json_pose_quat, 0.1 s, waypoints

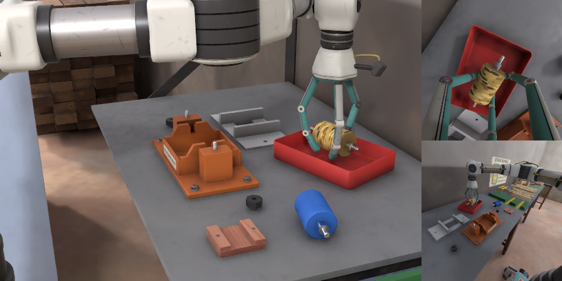R 719 -26 841, 0 0 -100, -94 -34 0, 44, tips 0 -35 202, 23 12 203, -21 13 202. Camera 270 -1012 1297, 19 90 -38, 98 -21 -2
{"arm": {"position": [0.719, -0.026, 0.841], "rotation": [0.000, -0.819, 0.574, 0.002], "gripper": 0.044, "thumb": [0.000, -0.035, 0.202], "index": [0.023, 0.012, 0.203], "middle": [-0.021, 0.013, 0.202]}}

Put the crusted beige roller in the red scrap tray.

{"arm": {"position": [0.717, -0.026, 0.819], "rotation": [0.001, -0.819, 0.574, 0.003], "gripper": 0.029, "thumb": [0.000, -0.019, 0.199], "index": [0.017, 0.001, 0.200], "middle": [-0.015, 0.002, 0.200]}}
